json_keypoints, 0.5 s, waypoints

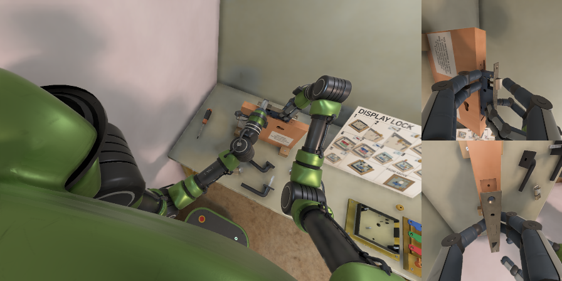R 642 -35 231, -9 35 -93, -100 -1 9, 7, tips 0 -11 144, 12 13 146, -12 14 147. L 604 53 244, 89 3 -46, 46 -7 88, 36, tips 0 27 146, 12 -26 147, -12 -26 147. Base. Camera 93 30 825, 43 22 -88, 46 -89 0
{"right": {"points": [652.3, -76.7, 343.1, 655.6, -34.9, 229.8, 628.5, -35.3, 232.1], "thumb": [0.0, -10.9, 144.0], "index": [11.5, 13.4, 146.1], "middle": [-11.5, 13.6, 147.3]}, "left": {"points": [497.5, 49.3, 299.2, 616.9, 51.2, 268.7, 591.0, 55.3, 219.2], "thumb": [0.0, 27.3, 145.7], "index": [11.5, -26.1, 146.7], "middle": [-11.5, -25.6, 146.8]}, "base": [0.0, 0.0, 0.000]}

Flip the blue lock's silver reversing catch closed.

{"right": {"points": [640.3, -36.1, 338.8, 649.3, -31.8, 218.8, 629.3, -31.9, 219.0], "thumb": [0.0, 16.0, 128.4], "index": [11.5, -12.6, 132.6], "middle": [-11.5, -11.5, 134.9]}, "left": {"points": [470.2, 69.5, 311.4, 594.8, 68.6, 289.6, 556.8, 68.0, 219.1], "thumb": [0.0, 39.1, 145.7], "index": [11.5, -37.9, 146.7], "middle": [-11.5, -38.4, 146.8]}, "base": [-0.1, 0.1, 0.001]}
